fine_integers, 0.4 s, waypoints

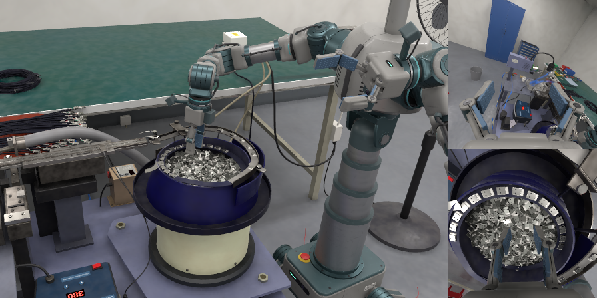R 499 -197 117, 7 0 -100, -81 -59 -5, 42. L 509 313 523, 98 -20 -7, -17 -93 32, 96. Base. Camera 1035 860 815, -44 -74 -51, -87 48 6
49899,-19730,11742,-27759,14079,-969,4186,50911,31320,52264,20666,1323,18593,9600,0,0,0

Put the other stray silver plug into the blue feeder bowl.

50105,-20262,18401,-27533,12433,-5059,6283,50880,31319,52267,20673,1317,18595,9600,2,-23,1
